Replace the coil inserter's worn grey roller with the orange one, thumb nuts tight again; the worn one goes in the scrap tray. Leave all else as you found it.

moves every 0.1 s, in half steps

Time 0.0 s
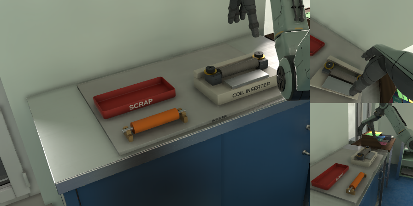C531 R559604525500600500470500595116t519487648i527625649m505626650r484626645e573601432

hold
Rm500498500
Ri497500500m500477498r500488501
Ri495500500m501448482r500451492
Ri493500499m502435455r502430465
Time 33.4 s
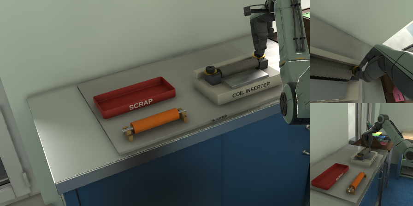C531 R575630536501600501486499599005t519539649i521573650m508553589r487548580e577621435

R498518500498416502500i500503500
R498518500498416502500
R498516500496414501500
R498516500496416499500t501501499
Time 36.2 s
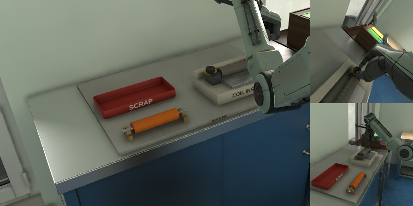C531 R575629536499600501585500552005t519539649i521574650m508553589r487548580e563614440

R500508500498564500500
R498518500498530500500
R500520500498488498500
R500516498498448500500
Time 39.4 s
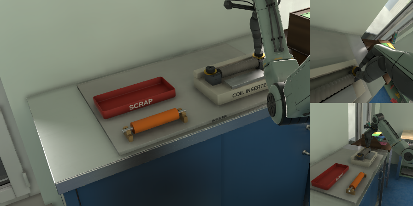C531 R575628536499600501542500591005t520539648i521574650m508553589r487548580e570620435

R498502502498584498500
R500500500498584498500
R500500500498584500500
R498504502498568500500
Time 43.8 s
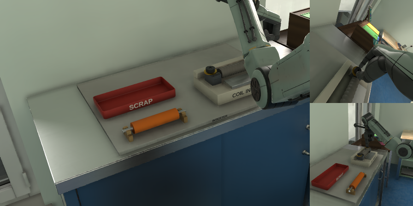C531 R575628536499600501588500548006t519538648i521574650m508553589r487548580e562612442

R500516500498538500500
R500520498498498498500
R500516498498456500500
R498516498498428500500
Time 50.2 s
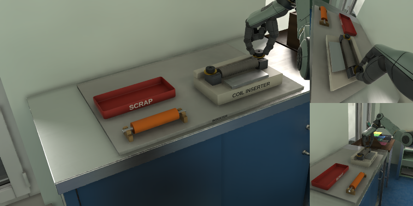C531 R575631536499600500406499534012t519534648i522577650m508554576r486551568e590601450

R500498500
R500496500
R498480500
R493464495500504498500
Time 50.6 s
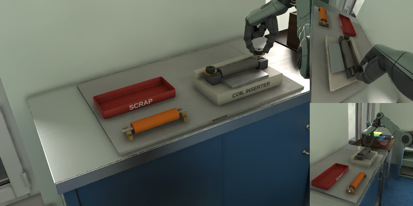C531 R575628536500600500406500535013t519534649i522577650m508554576r486551567e590600451

R475468478500512498500
R456482461500518500500
R443490451500520502500
R436496445498522502500
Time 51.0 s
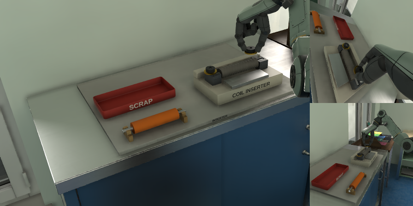C531 R565624527500600501412499547013t519534649i522577650m508554576r486551567e585609445

R430500441498524500500
R423500435498526500500t504515496i501486496
R420500431498528500500
R418500430500528500500
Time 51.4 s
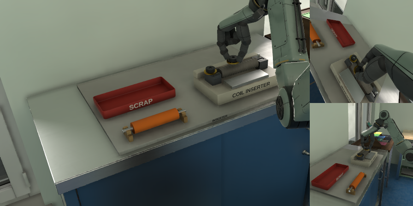C531 R547624512501600501424500565013t521534649i521577650m508554576r486551567e575622433

R418500430500528502500
R418500430498528502500
R420504431498528500500
R425520436498528500500
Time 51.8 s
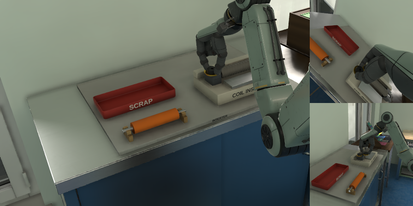C531 R529625497500600500441500580013t521534649i521577650m508554576r486551567e564631421

R436542445500526500500
R459572465500518500500
R482592485500510502500
R496588497
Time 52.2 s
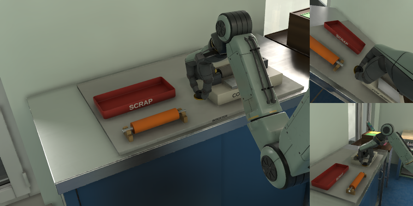C531 R522642490500600500451500587013t521534649i521577650m508554576r486551567e560638405

R500572500500502500500t501515496
R502548500500502500500
R500526500500502500500
R500510500t501512497i502488497
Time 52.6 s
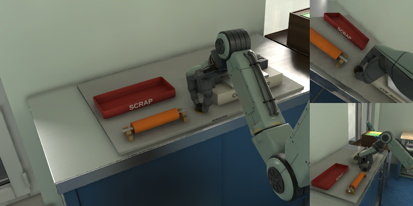C531 R522651490500600500452500588013t521534649i521577650m508554576r486551567e562641398

R500502500t501508498i501493498
Rt501506499i501494499
Rm500500501
Rt500505499i500495499
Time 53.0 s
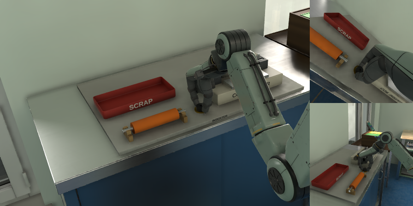C531 R522651490500600500452500588014t521533649i521578650m508554576r486551567e562641398

Rt500502499i500498499m500500501
R502500500t500500499i500500499m500500499
R502498500t500499500i500501500m500500499
Ri500501500
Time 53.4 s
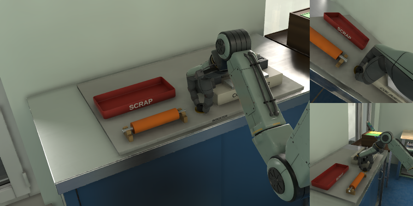C531 R522651490500600500452500588016t520532649i520579650m508554576r486551567e562641398

R498494500t500499500i500501500
R498490500t501498500i500503500
R500474500500502500500t501496500i500504500
R500454500500506500500t500497500m500499504r500499503
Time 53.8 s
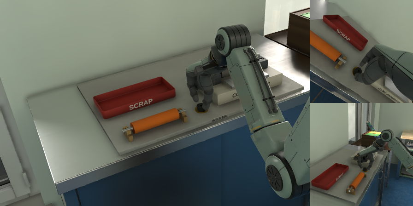C531 R522646490500600500454500589020t521529649i520583650m508554576r486551567e562641400

R500430500500510500500m500499507r500499506
R502412502500512500500t499500500m500501508r501499506
R504412513500516500500t499500500m500500507r501499507
R508426524498522500500m500500503r501499506
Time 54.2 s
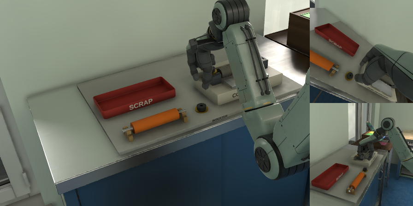C531 R522628492500600501464499593021t520528649i520584650m508553585r487550575e558636410

R513452532498528500500t499500500i499500500m500500503r500499505
R515476537500532500500m500500503r500499503
R516490541500534500500
R519496547500534498500m500500502
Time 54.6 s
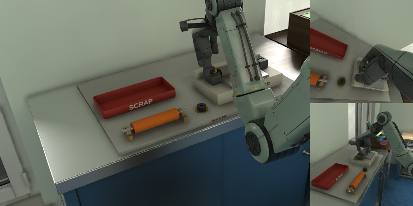C531 R526623501499600500489500599022t519528649i520584650m508553588r487548579e554631418

R521500550500534498500m500500502
R521500550502534500500
R521500550502534500500
R519500547500532498500
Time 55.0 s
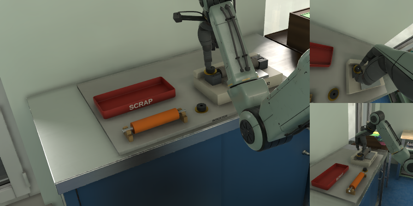C531 R530623512499600499515501599021t519528649i520584650m508553589r487548579e552627424

R515506537500526498500
R509510522502520498500
R504510511502512498500
R501506504
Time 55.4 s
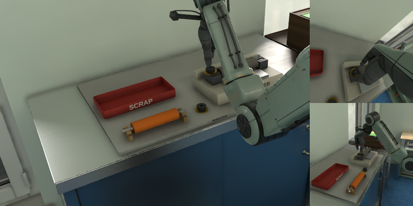C531 R532625517500600500527500596021t519528649i520584650m508553589r487548579e551625426

R500504500500502500500
hold
R500500500
hold
R500502500
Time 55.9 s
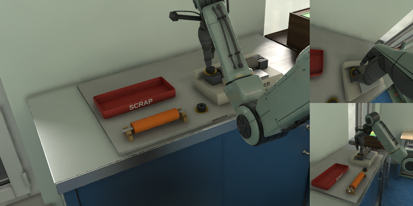C531 R532625517500600500528500596021t519528649i520584650m508553589r487548579e550625426

R500516500
R500534500500498500500
R500536500
R500528500
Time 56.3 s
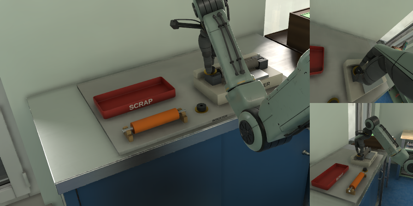C531 R532632517500600500527500596021t519528649i520584650m508553589r487548579e552627423

R500514500
R500506498
hold
hold
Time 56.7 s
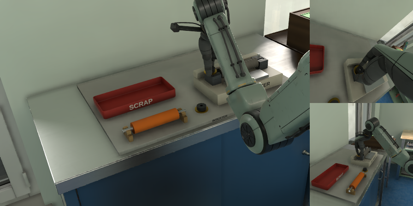C531 R532633517500600500527500596021t519528649i520584650m508553589r487548579e552628422

R500498500500498500500t500502500i500498500
R500498500500496500500t500505500i501494500
R502500500502496500500
R502500500502496500500t500504500i501494500
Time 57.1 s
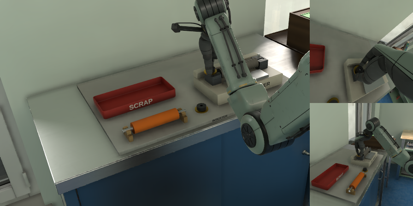C531 R532633517500600500525500597016t520532649i520580650m508553589r487548579e552628422

R500498500500496500500t500504500i500499500
R500500500500496500500t500504500
R500500500500496500500t500507498i501490497m500500499r500500499
R500500500500492500500t501515496i502482495m500500496r500500496
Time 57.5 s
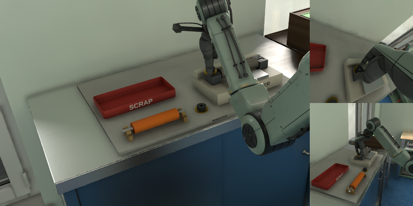C531 R532633517500600500521500598012t520535649i520578650m508553589r487548579e553628422

R500500500500478500500t502522493i504475492
R500498500500466500500m500500496r500500496
R500498500500460502500t501522493m500500496r500500497
R498498500500458502500t500523493i504476492m500500496r500500497
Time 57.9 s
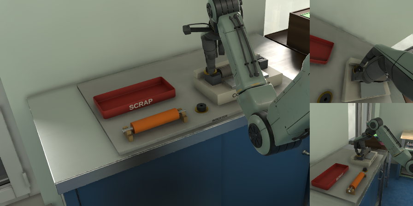C531 R533633517500600500495500600010t524536648i521576650m508553583r487548574e556629422

R498498500500458500500t498525492i504475491m500500496r500500497
R496500499500454500500m500500496r500501497
R496500499500440500500t495524491i505474490r500501497
R498500500500424502500m500500497r500501497
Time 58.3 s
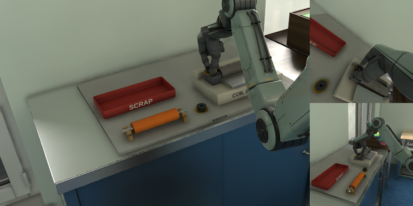C531 R533633517501600501455500590010t525536648i521576650m508553579r487549570e561628424

R498500500498416502500t494523491m500501497
R498500498498420500500t494524492r500501498
R500500500500452502500
R502498500500484502500t502525492i503475491m500500499r499502499
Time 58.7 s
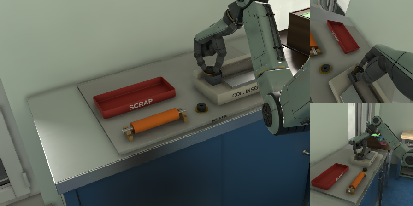C531 R532633517500600500420499560011t518535648i523575650m508554576r487550568e566624431

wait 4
Rt504526492
hold
hold
R502498500t502513496i500487496
R502496500t499500500i500499500
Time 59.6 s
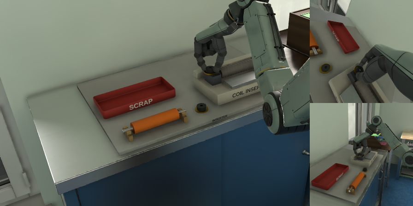C531 R532633517500600500420500560011t518535648i523576650m508554576r486552567e567623431

R502494500t500499500i500501500
R502492500t500499500
R502484500
R500480500t500499500i500500499
